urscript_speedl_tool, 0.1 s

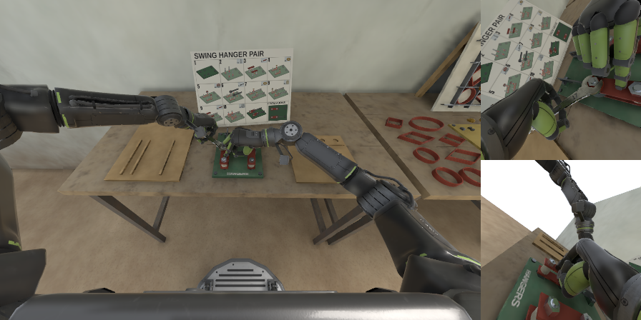R -46 420 378, -62 79 3, -79 -62 1, 0, tips 21 44 80, 17 51 125, 6 44 75, -10 40 66, -22 38 60. L -127 431 473, -4 99 13, -62 7 -78, 4, tips 19 -33 107, 18 -58 108, 7 -45 62, -10 -43 56, -22 -42 50. Base. Head 0 50. Camera 463, 0 76 64, 100 0 0

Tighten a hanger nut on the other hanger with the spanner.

speedl(in_tool([0.000, 0.000, 0.000, 0.00, 0.00, 0.00]), a=5) # right
rq_move(255) # right
set_thumb([0.000, 0.000, 0.000]) # right
set_index([0.000, 0.000, 0.000]) # right
set_middle([0.000, 0.000, 0.000]) # right
set_ring([0.000, 0.000, 0.000]) # right
set_little([0.000, 0.000, 0.000]) # right
speedl(in_tool([0.000, 0.029, -0.002, -0.03, 0.00, -0.25]), a=5) # left
rq_move(255) # left
set_thumb([0.000, 0.000, 0.000]) # left
set_index([0.000, 0.000, 0.000]) # left
set_middle([0.000, 0.000, 0.000]) # left
set_ring([0.000, 0.000, 0.000]) # left
set_little([0.000, 0.000, 0.000]) # left
set_base([0.000, 0.000, 0.00])
set_head([0.00, 0.00])
